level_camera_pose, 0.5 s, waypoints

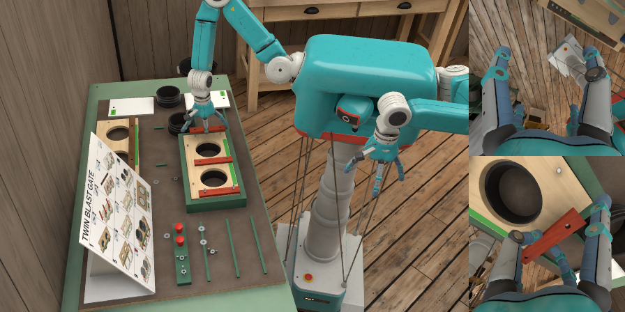R -85 1036 1319, 7 100 3, -16 -2 99, 22, tips 0 -18 123, 85 0 117, 0 17 123, -77 0 121. L 399 841 880, 0 100 0, -98 0 19, 126, tips 0 73 123, 73 0 123, 0 -73 123, -73 0 123. Base. Camera 1135, 1 67 75, 100 -2 0
R479759580507600503484498599022t500500500i500500500m500500500r500500500 L600710470500600500402500519126t500500500i500500500m500500500r500500500 B500500500

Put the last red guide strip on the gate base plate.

R479762579507600503484498599007t500507497m500490496
